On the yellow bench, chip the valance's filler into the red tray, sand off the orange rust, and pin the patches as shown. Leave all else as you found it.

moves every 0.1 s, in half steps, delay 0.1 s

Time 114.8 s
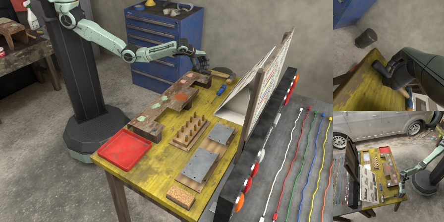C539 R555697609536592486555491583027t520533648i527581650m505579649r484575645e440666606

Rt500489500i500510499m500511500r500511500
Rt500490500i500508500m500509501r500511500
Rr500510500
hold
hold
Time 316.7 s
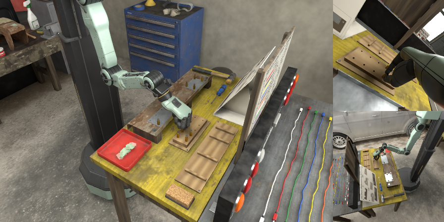C539 R515688458506600496583493445000t519543648i522565650m508552582r487549573e425659530

R498498501i503482493m500500496r500501497
R498482501
R500462500m500501497r500501497
R500438500
R498420504t503512496i502487495m500501498r500501498
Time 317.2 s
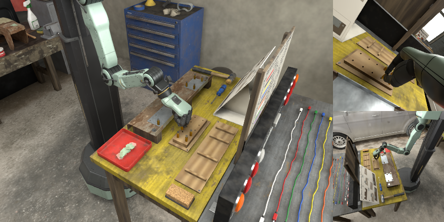C539 R515683458506600496583493445000t518543648i522565650m508553577r487550569e426659529

R492414518t503510497i502489496m500501498r499502499
R483422539t503513496i502487495m500501499
R472452567t504515495i503485494
R461484589t504517494i503484493
R457498601t504519493i503482492
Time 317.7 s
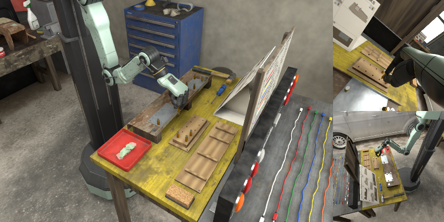C539 R510665469506600496583492445000t519543648i522565650m508554576r486552567e427659529

R457500601501500502500
R457502598i503482493
R460506595
R468526574
R480546546
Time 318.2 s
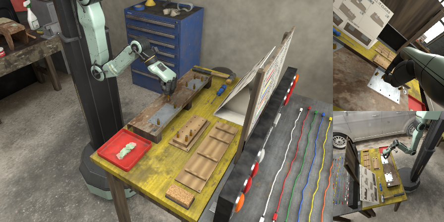C539 R498665496506600495583492445000t519544648i522565650m508554576r486552567e409661545

R491548521
R497538506t504515495i503484494
R500522500t503509498i502490497
R500506500t502507498i501492497
hold
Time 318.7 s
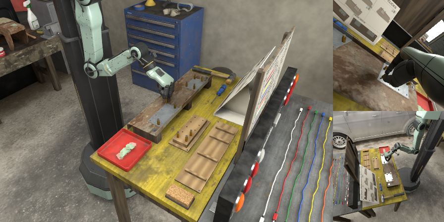C539 R497675500505600496583493445000t520543648i522566650m508554576r486552567e398660550

hold
hold
R502502496503500498500
R503502494507500496500
R501504495505500497500
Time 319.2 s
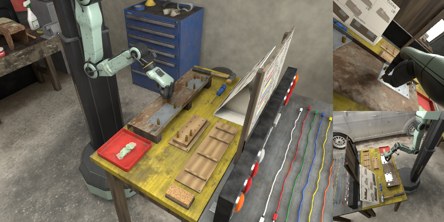C539 R497675500507600498583494445000t520542648i522565650m508554576r486552567e398660550

R501506497
R500510500
R500512500
R500508500
R500504500
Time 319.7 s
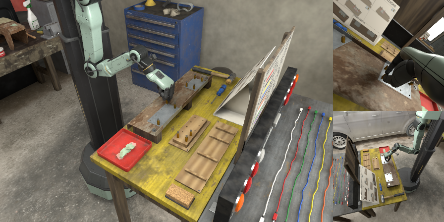C539 R497677500507600500583494445000t520542648i522565650m508554576r486552567e398660551

Rt503511497i502491497
Rt503513496i502489496
R500504500t503516495i502486495
R500510500t503518494i502484493
R500518500t503519493i503482492
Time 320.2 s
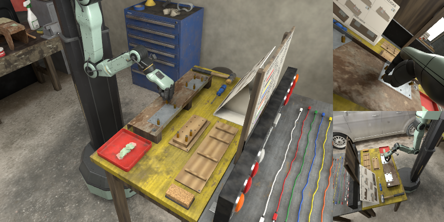C539 R497678500508600500583493445000t520543648i522566650m508554576r486552567e398660551

R500520500
R499520498i503482493
R499522498
R500522500
hold
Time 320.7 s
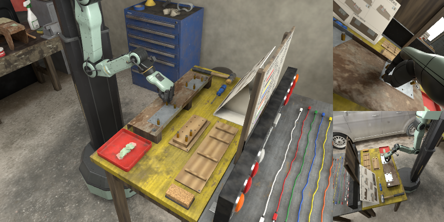C539 R497680499508600499583493445000t520544648i522565650m508554576r486552567e397659552

R500516500
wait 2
R500512500t502509498i502491497
R500508500t501500500i500499500
R500506500t500499500i500501500
R500502500
